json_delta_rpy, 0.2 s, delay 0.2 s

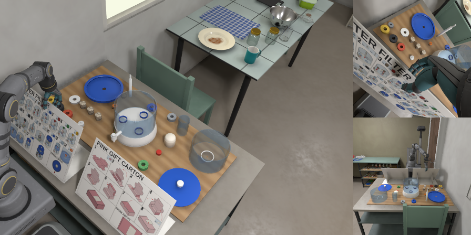R 419 226 248, -51 -1 -86, 86 1 -51, 33, tips 12 17 105, 20 62 105, 5 63 105. Base. Camera -45 -706 1317, 57 34 -75, 62 -78 11

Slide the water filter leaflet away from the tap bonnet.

{"arm": {"grip": 0.23, "thumb": {"thumb_x": 0.1, "thumb_y": 2.1, "thumb_z": 0.0}, "index": {"index_x": 0.0, "index_y": -1.7, "index_z": 0.0}, "middle": {"middle_x": 0.0, "middle_y": -2.5, "middle_z": 0.0}}}
